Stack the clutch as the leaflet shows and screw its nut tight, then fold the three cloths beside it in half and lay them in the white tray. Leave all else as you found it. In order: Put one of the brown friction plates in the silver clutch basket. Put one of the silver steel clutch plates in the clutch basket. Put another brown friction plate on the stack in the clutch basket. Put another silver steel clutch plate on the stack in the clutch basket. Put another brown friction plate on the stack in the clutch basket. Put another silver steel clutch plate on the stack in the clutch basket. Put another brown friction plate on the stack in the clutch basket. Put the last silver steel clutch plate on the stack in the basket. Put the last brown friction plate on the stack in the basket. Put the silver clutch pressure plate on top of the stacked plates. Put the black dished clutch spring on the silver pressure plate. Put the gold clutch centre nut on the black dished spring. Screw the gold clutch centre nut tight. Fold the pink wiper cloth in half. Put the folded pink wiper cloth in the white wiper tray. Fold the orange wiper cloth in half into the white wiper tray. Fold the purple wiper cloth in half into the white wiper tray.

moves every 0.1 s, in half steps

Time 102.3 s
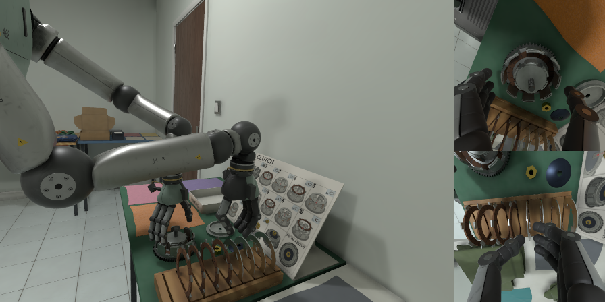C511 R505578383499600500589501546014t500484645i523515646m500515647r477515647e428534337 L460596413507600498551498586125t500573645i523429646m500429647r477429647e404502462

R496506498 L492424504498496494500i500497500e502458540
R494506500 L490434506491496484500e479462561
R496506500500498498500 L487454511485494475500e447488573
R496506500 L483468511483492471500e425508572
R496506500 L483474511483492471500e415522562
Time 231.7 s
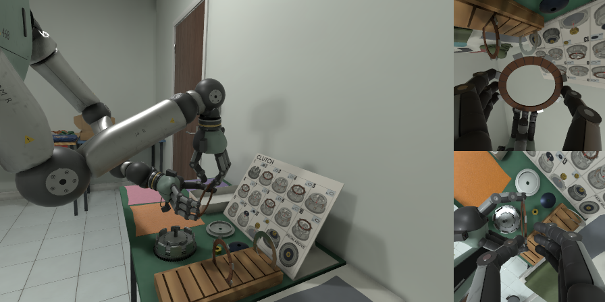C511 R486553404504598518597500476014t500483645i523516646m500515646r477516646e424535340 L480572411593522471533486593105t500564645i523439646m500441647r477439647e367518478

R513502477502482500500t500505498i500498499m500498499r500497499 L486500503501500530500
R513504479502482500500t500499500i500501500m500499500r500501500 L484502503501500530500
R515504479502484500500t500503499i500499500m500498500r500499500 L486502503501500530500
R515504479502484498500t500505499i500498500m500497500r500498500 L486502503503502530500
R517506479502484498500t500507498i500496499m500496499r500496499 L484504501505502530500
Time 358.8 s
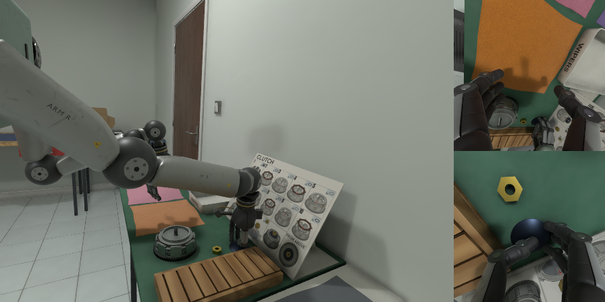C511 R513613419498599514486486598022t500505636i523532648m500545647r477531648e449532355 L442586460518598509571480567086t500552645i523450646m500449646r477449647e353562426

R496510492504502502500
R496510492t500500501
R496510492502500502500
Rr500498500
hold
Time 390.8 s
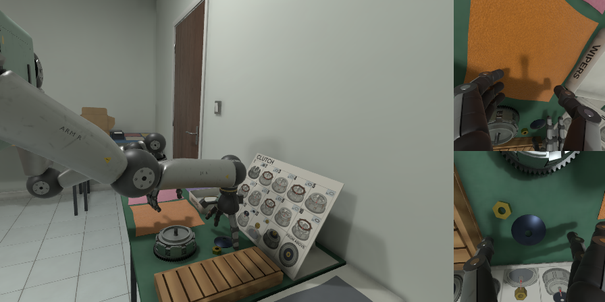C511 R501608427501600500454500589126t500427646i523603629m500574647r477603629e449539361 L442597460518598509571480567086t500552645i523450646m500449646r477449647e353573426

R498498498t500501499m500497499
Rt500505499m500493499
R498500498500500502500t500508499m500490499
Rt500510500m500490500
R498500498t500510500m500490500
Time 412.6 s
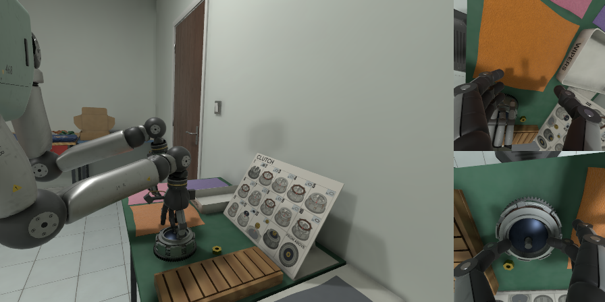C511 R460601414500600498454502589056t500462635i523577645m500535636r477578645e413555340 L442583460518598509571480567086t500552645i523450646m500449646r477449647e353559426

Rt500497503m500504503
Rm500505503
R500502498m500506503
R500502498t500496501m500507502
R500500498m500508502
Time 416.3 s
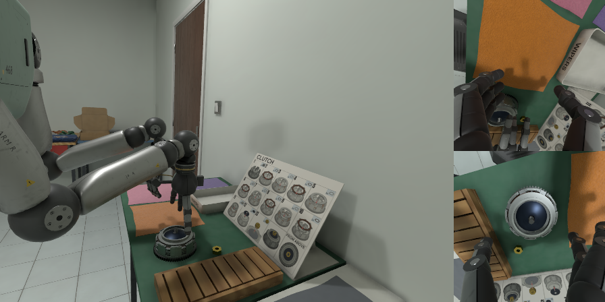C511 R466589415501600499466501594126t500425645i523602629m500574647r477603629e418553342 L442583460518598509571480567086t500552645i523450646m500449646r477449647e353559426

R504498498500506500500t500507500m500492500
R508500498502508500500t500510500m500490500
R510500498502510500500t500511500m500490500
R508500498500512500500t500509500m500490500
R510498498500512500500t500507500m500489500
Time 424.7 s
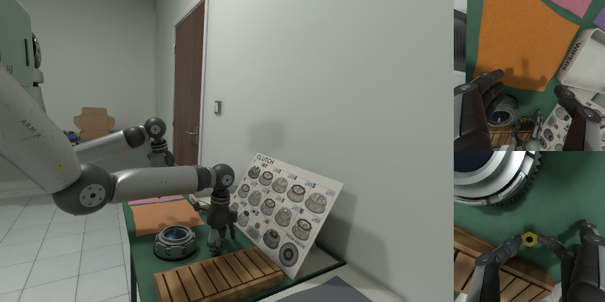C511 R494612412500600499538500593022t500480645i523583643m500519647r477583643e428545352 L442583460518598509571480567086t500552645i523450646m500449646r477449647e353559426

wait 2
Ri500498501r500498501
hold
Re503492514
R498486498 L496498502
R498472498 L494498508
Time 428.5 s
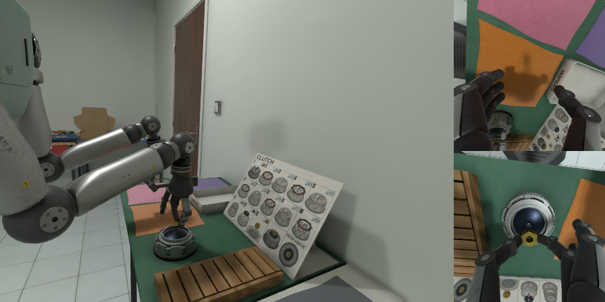C511 R462591415499600500439500579022t500480645i523578645m500519647r477578645e416553342 L432583480518598509571480567086t500552645i523450646m500449646r477449647e356558421

R485510487
R492504492
R498502496
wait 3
R498498498
R498500498
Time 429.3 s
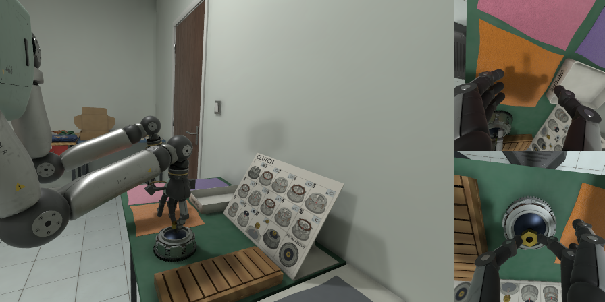C511 R461593414499600500439499579022t500480645i523578645m500519647r477578645e414554340 L432583480518598509571480567086t500552645i523450646m500449646r477449647e356558421

R498502498
R498502498
hold
R498500498
hold
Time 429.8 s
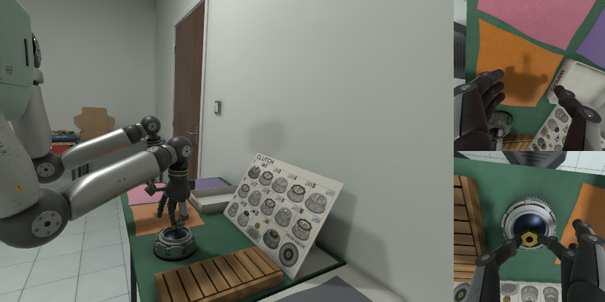C511 R461594414499600500439499579022t500480645i523578645m500519647r477578645e414554340 L432583480518598509571480567086t500552645i523450646m500449646r477449647e356558421

R498502498
hold
R500500498
R500500498
hold
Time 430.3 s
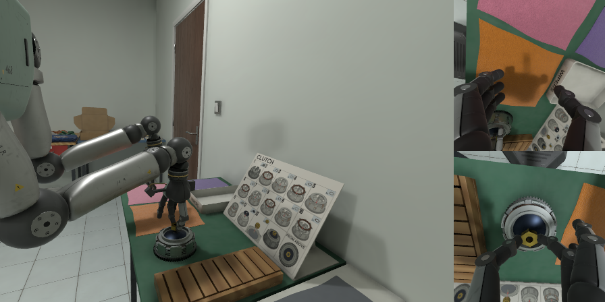C511 R461594414499600500439500579022t500480645i523578645m500519647r477578645e414554340 L432583480518598509571480567086t500552645i523450646m500449646r477449647e356558421

R498500498
R498500498
R498502498
hold
hold
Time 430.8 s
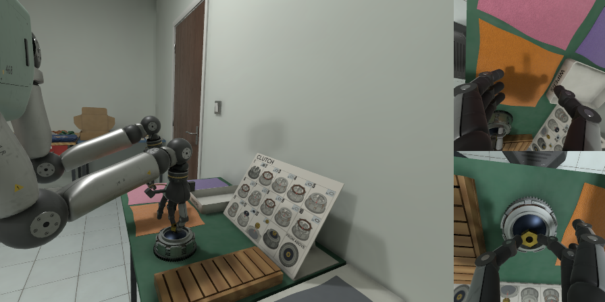C511 R461595414499600500439500579022t500480645i523578645m500519647r477578645e414554339 L432583480518598509571480567086t500552645i523450646m500449646r477449647e356558421

R498500498
hold
R500502498
hold
R498500498
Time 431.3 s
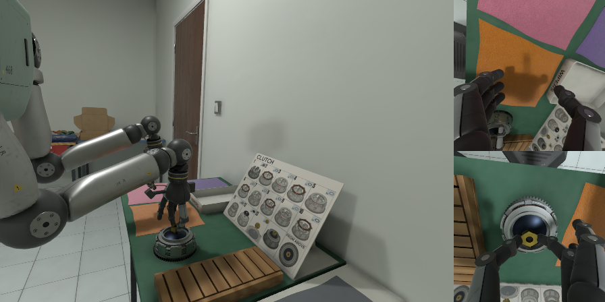C511 R461596414499600500439500579022t500480645i523578645m500519647r477578645e413554340 L432583480518598509571480567086t500552645i523450646m500449646r477449647e356558421

hold
hold
R498500498
hold
R498500498
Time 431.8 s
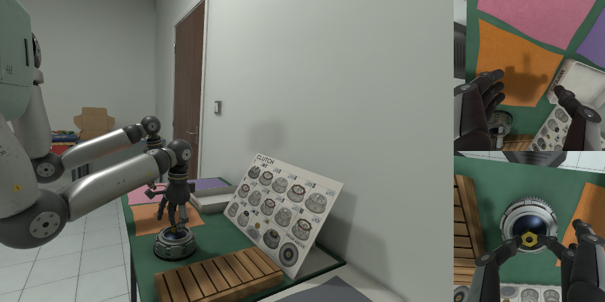C511 R461596414499600500439500579022t500480645i523578645m500519647r477578645e413555339 L432583480518598509571480567086t500552645i523450646m500449646r477449647e356558421

R498500498
R498502498
R498498498
R498496498
hold
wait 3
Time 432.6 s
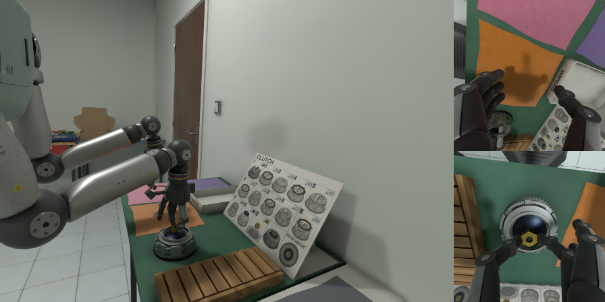C511 R461596414499600500439500579022t500479645i523578645m500519647r477578645e413555339 L432583480518598509571480567086t500552645i523450646m500449646r477449647e356558421

R498498498500510498500
R498500498500532498500
R498502498500548500500
R498502498500554500500
R498502498500556500500
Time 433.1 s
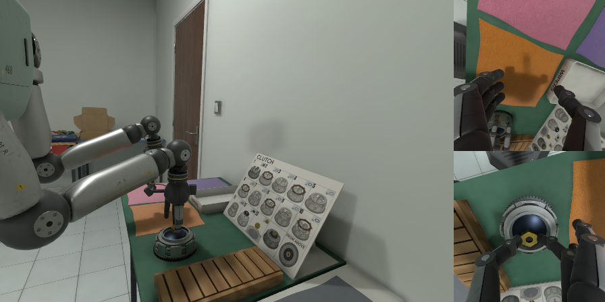C511 R461596414500600500472500596022t500479645i523578645m500519646r477578645e415554339 L432583480518598509571480567086t500552645i523450646m500449646r477449647e356558421

R498502498500554500500
R498502498500554500500
R498502498500554500500
R498500498500556500500
R498500500500556500500
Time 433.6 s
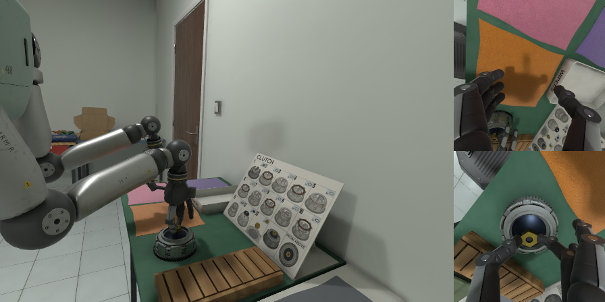C511 R461596414500600500524500597022t500479645i523578645m500519646r477578645e418554338 L432583480518598509571480567086t500552645i523450646m500449646r477449647e356558421

R498500500500556500500
R496500500500554500500
R498500500500554500500
R498500500500554500500
R496500500500554500500
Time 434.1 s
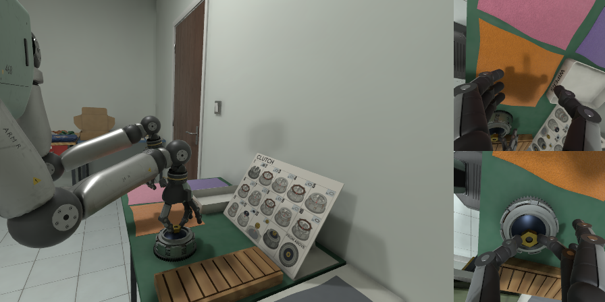C511 R461596414500600500569500573022t500479645i523578645m500519646r477578645e421553338 L432583480518598509571480567086t500552645i523450646m500449646r477449647e356558421

R498500500500554500500
R498500502500554500500
R498500502500556500500
R498500502500556500500
R498500502500554500500
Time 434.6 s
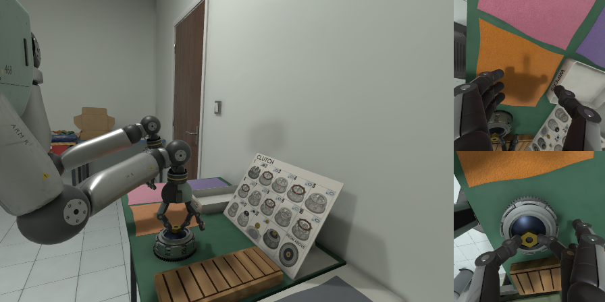C511 R460596414500600500596500528022t500479645i523578645m500519646r477578645e424551339 L432583480518598509571480567086t500552645i523450646m500449646r477449647e356558421

R498500502500544500500
R498500502500522500500
hold
hold
R498500500
hold
R498500500
hold
hold
hold
Rt500508497m500487495
Rm500488496
hold
Rt500507498m500489497
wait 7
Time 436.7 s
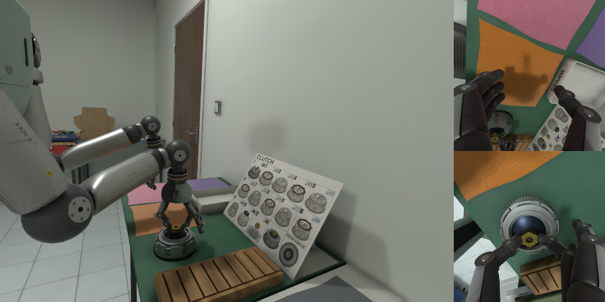C511 R460596414500600500599500513022t500479645i523578645m500519647r477578645e425551339 L432583480518598509571480567086t500552645i523450646m500449646r477449647e356558421

R498500500500506500500
R498500500500518500500
R498500500500526500500
R498500500500530500500
R498500500500530500500
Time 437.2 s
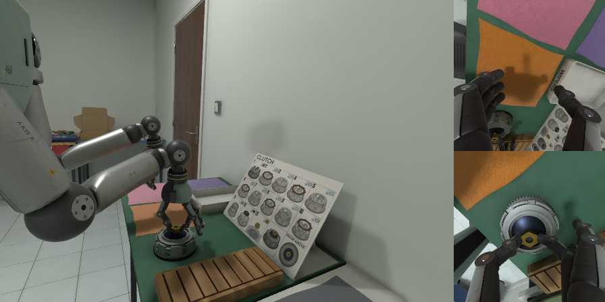C511 R460596414500600500600500495022t500479645i523578645m500519647r477578645e427550340 L432583480518598509571480567086t500552645i523450646m500449646r477449647e356558421

R498500500500530500500
R498500500500530500500
R500500500500530500500
R500500500500530500500
R498500500500530500500
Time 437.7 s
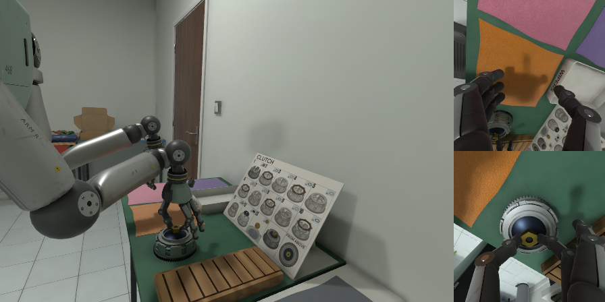C511 R460597414500600500594500467022t500479645i523578645m500519647r477578645e428549340 L432583480518598509571480567086t500552645i523450646m500449646r477449647e356558421

R498500500500530500500
R500500500502530500500
R500500500502530500500
R500498500500530500500
R498500500500530500500
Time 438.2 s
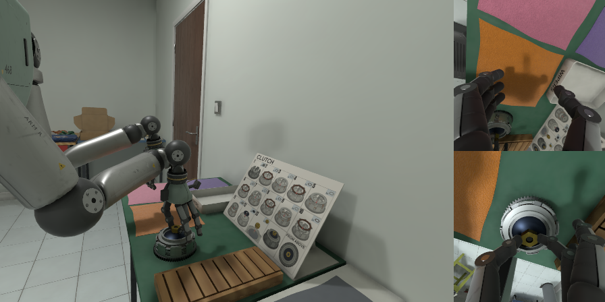C511 R460596414500600500580500441022t500479645i523578645m500519647r477578645e430548341 L432583480518598509571480567086t500552645i523450646m500449646r477449647e356558421

R498500500500528500500
R498498500500530500500
R498500500500530500500
R500500500500522500500
R500498498500510500500
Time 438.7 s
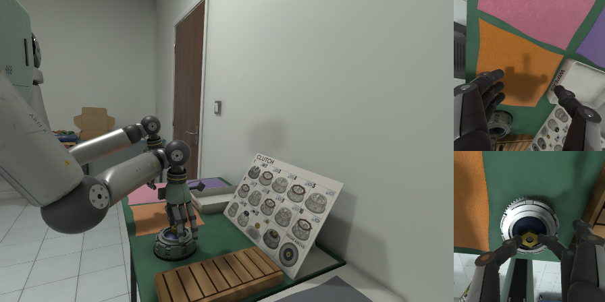C511 R460597414500600500562500422022t500480645i523578645m500520647r477578645e432547341 L432583480518598509571480567086t500552645i523450646m500449646r477449647e356558421

hold
hold
R498500500500504500500
R498500500500530500500
R498500500500556500500
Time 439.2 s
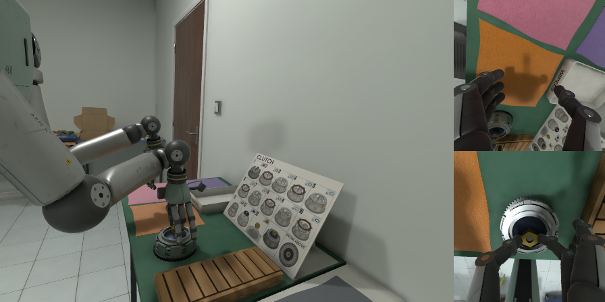C511 R460597414500600500554500416022t500480645i523578645m500520647r477578645e433547341 L432583480518598509571480567086t500552645i523450646m500449646r477449647e356558421

R500498498500566500500
R500498498500568500500
R500498498500568500500
R500498498502568500500
R500498500502568500500
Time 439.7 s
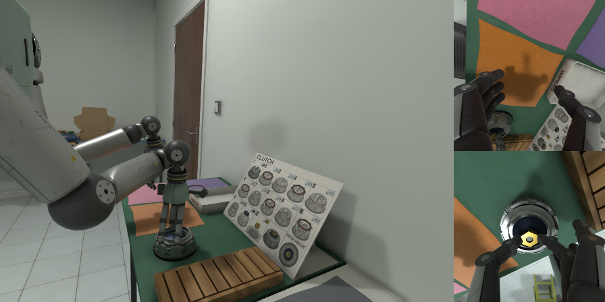C511 R460597414500600500492500400022t500479645i523578645m500519647r477578645e434546342 L432583480518598509571480567086t500552645i523450646m500449646r477449647e356558421

R500498500500568500500
R498498500500568500500
R498498498500568500500
R500498498500568500500
R500498498500564500500
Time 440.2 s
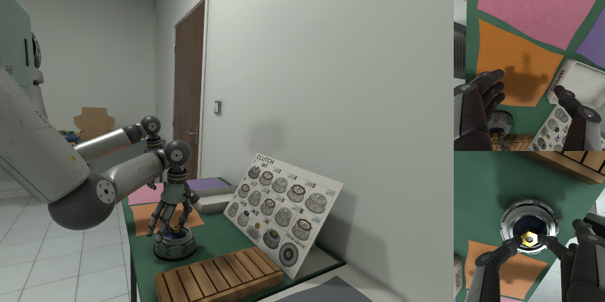C511 R460597414500600500433500426022t500480645i523578645m500520647r477578645e434546342 L432583480518598509571480567086t500552645i523450646m500449646r477449647e356558421

R498498498500540500500
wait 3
R498498498500500500500t500503499m500494498
Rt500501500m500499500
Rt500499500m500501500
hold
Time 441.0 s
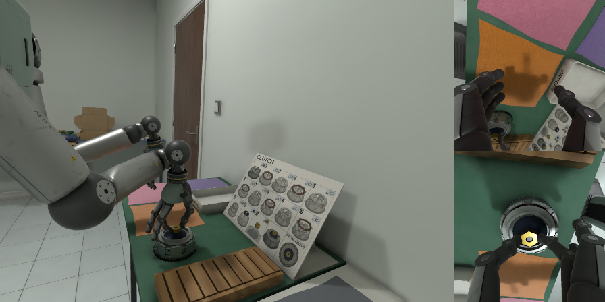C511 R460597414500600500421500439025t500478645i523578645m500521647r477578645e434546342 L432583480518598509571480567086t500552645i523450646m500449646r477449647e356558421

Rt500499500m500501500
Rt500499500m500501500
Rt500496500m500504500
hold
Ri500504498r500504498
Rt500499500i500514492m500501500r500514492
Ri500516491m500500499
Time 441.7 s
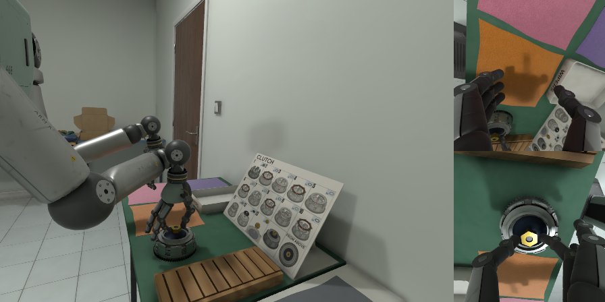C511 R460597414500600500421500439033t500474645i523582643m500525647r477582643e434546342 L432583480518598509571480567086t500552645i523450646m500449646r477449647e356558421

Ri500515490m500499499r500514492
Ri500513491r500512491
Ri500509493r500510492
Ri500506495r500507494
Ri500503497
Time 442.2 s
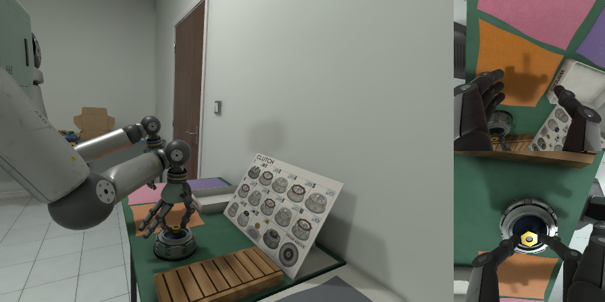C511 R460597414500600500421500439032t500474645i523601631m500524646r477600631e434546342 L432583480518598509571480567086t500552645i523450646m500449646r477449647e356558421

hold
Rr500501499
hold
hold
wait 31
R500498498500516500500e488506499
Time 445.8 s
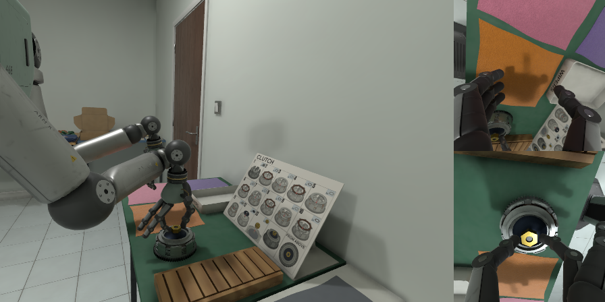C511 R460597414500600500420500440032t500474645i523602629m500524646r477602629e434546342 L432583480518598509571480567086t500552645i523450646m500449646r477449647e356558421

R500498498500532500500e482510497
R498498498500538500500e484508499
R498498498500538500500
R498500498502538500500
R500500498502530500500
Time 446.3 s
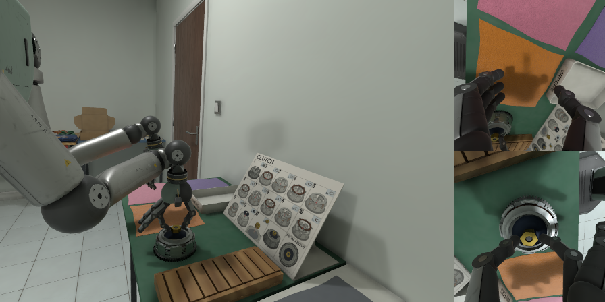C511 R460597414500600500404500471032t500474645i523602629m500524646r477602629e432547341 L432583480518598509571480567086t500552645i523450646m500449646r477449647e356558421

R500500498500514500500
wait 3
Rt500505499m500497500
Rt500506499m500496500
R500498498m500496500
Rt500501500m500499500
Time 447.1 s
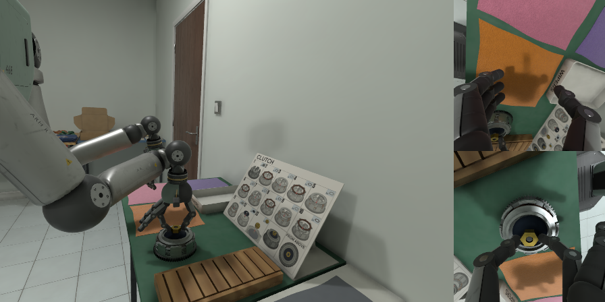C511 R460597414499600500403500475028t500477645i523602629m500523647r477602629e432547342 L432583480518598509571480567086t500552645i523450646m500449646r477449647e356558421

Rt500504499i500497502m500494498r500498502
Rt500506498i500494505m500490497r500494505
Ri500494505
Rt500507498i500494505m500490497r500494505
Ri500494505r500494505
Ri500493505r500493505
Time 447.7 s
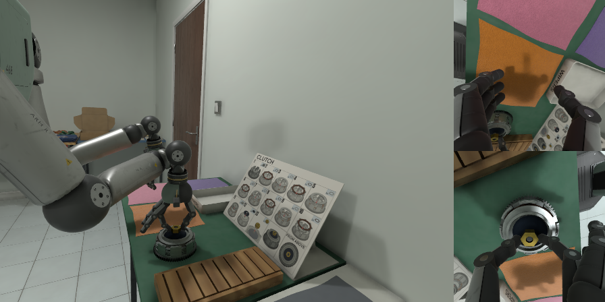C511 R460597414499600500403500475026t500478645i523595635m500522646r477595635e432547342 L432583480518598509571480567086t500552645i523450646m500449646r477449647e356558421

Ri500493504r500493505
Ri500493504r500493504
Ri500493504r500493504
Ri500493504r500493504
Ri500494503r500493504
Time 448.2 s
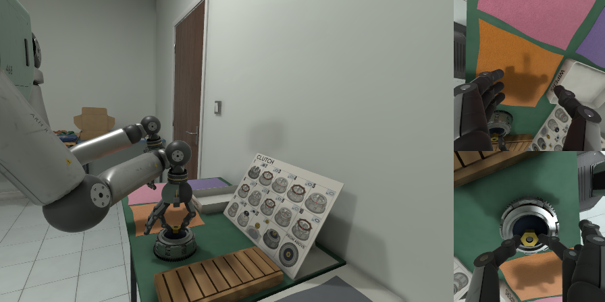C511 R460597414499600500403500475026t500478645i523585642m500522646r477585642e432547342 L432583480518598509571480567086t500552645i523450646m500449646r477449647e356558421

Ri500494503r500494503
hold
hold
R500500498502506498500i500498501r500498501
hold
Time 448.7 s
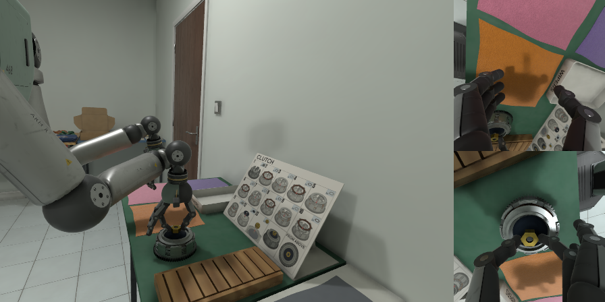C511 R460597414500600501403500476026t500478645i523579644m500522646r477579645e432547342 L432583480518598509571480567086t500552645i523450646m500449646r477449647e356558421

hold
hold
hold
R498498498
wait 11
Rt500505499m500493498
Rt500502500m500497500
Rt500499500m500501500
hold
Rt500499500m500501500
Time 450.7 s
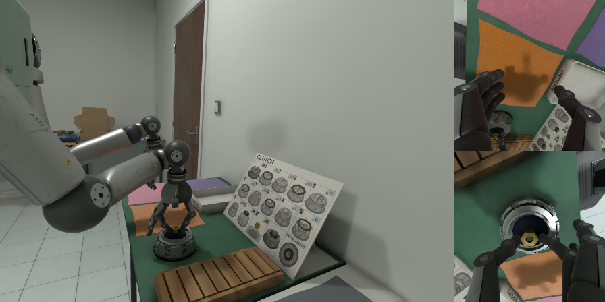C511 R460597414500600501403500477029t500477645i523578645m500523647r477578645e432547342 L432583480518598509571480567086t500552645i523450646m500449646r477449647e356558421

Rt500499500m500501500
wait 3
R498498498500490500500m500499500
R498498498500474500500
R500498496500464500500
R500498496500460500500t500499500i500511494r500511494
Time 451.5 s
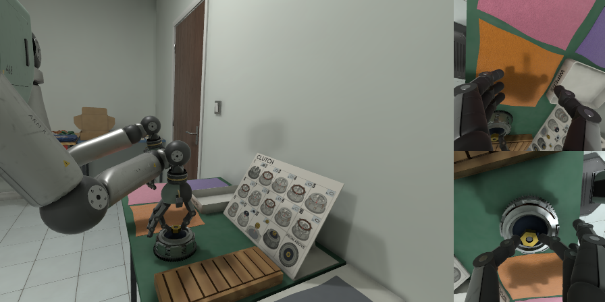C511 R460597414500600501408500461029t500476645i523578645m500523647r477578645e431548341 L432583480518598509571480567086t500552645i523450646m500449646r477449647e356558421

R498498496500460500500i500514492m500501500r500515491
R498498498500462500500i500514492r500516491
R498498498500470500500t500499500i500512492r500515490
R498500498500484500500i500510493r500511492
Ri500508494
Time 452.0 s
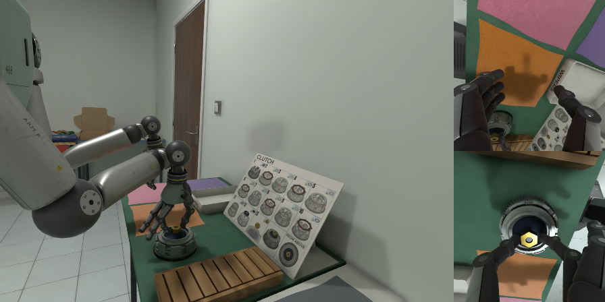C511 R460597414500600500423500436031t500475645i523596634m500524647r477599633e429549340 L432583480518598509571480567086t500552645i523450646m500449646r477449647e356558421

R500498498i500506495r500504497
hold
hold
Rr500502498
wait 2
Rt500504500i500501500m500496500r500502498
Rt500506500m500495500
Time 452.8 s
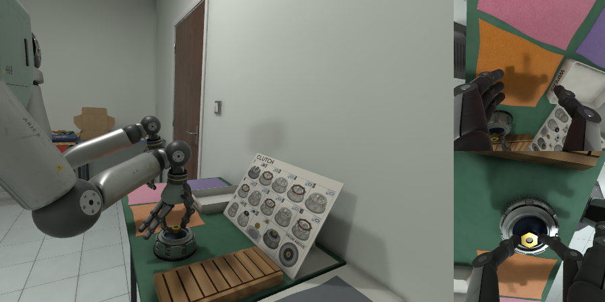C511 R460597414500600500423500436031t500475645i523602629m500523647r477601631e429549340 L432583480518598509571480567086t500552645i523450646m500449646r477449647e356558421

Rm500495500
Rt500506500m500495500
Rt500503499i500499501m500496499r500502498
Rt500506498i500496503m500492497r500499500
Rt500507497i500494505m500490496r500496504
Rt500508497i500494505m500488496r500494505
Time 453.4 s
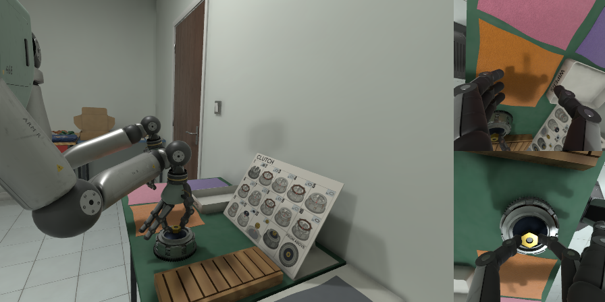C511 R460597414500600500423500436023t500479645i523599632m500520647r477597634e429549340 L432583480518598509571480567086t500552645i523450646m500449646r477449647e356558421

Ri500494505r500494504
Ri500494505m500489497r500494504
Ri500493505r500495503
Ri500493505r500493504
Rr500493504
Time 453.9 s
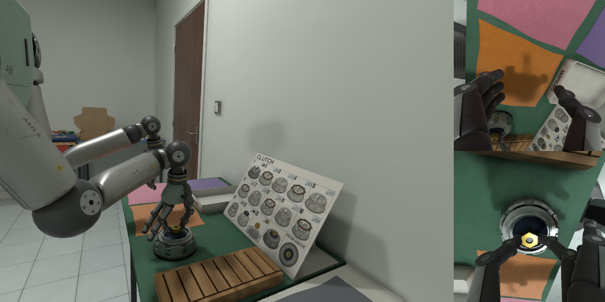C511 R460597414500600500423500436022t500480645i523591639m500520647r477589640e429549340 L432583480518598509571480567086t500552645i523450646m500449646r477449647e356558421

Ri500495503r500493504
Ri500497502r500494503
hold
Ri500498501r500496502
hold
hold
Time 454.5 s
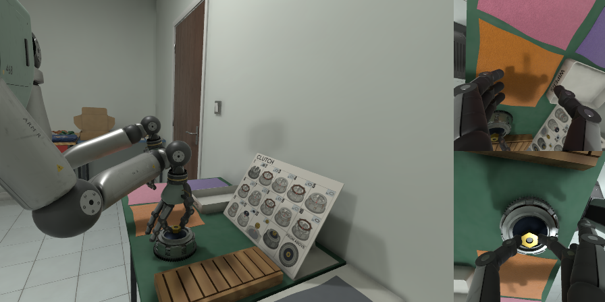C511 R460597414500600500423500436022t500480645i523585642m500520647r477579645e429549341 L432583480518598509571480567086t500552645i523450646m500449646r477449647e356558421

R498498498502514500500i500499501r500498501
R498498498502536500500
R498498498500550500500
R498498498500542500500i500503498
R498498498500520500500
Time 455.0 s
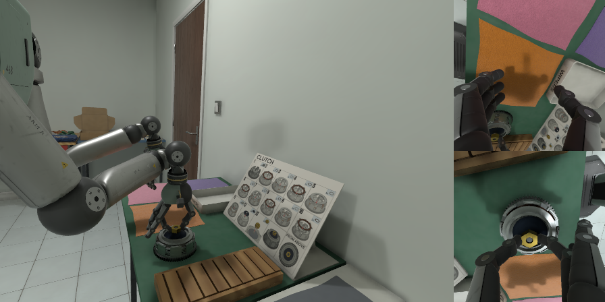C511 R460597414500600501407500463022t500479645i523585642m500519647r477578645e430548341 L432583480518598509571480567086t500552645i523450646m500449646r477449647e356558421

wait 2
R498498498500500500500t500506498m500492497
Rt500502499i500501499m500497499
Rt500499500i500501500m500501500
hold
Rt500499500i500502499m500501500
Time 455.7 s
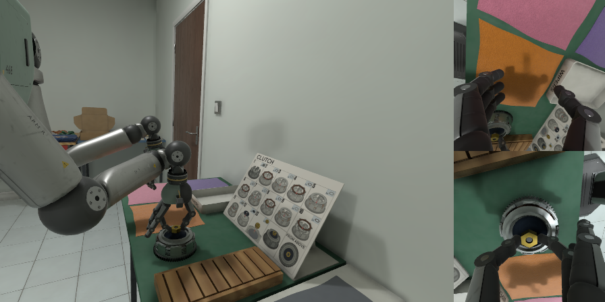C511 R460597414500600501407500464025t500478645i523585643m500521647r477578645e431548341 L432583480518598509571480567086t500552645i523450646m500449646r477449647e356558421

Rt500499500m500501500
Rt500497500i500502499m500503500r500503499
Rt500496500m500503500
Ri500502499r500504498
Rt500499500i500507495r500511493
Ri500509493r500512493
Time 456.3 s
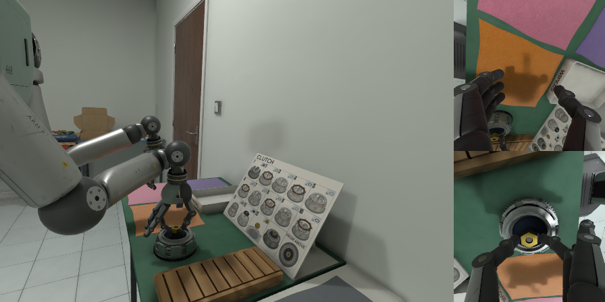C511 R460597414500600501407500464032t500474645i523589640m500524647r477586641e431548341 L432583480518598509571480567086t500552645i523450646m500449646r477449647e356558421

Ri500507495r500513491
Ri500512490r500512491
Ri500511491r500509493
Rr500508494
hold
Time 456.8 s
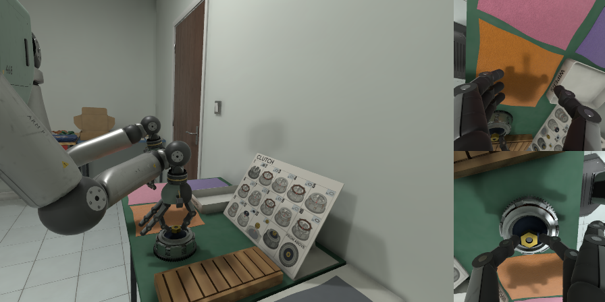C511 R460597414500600501407500464032t500474645i523598633m500524647r477602630e431548341 L432583480518598509571480567086t500552645i523450646m500449646r477449647e356558421

R500498498500496500500i500505495
R500498498500474500500i500503498
R498498498500452500500
R498498498500442500500i500504496
R498498498500440500500
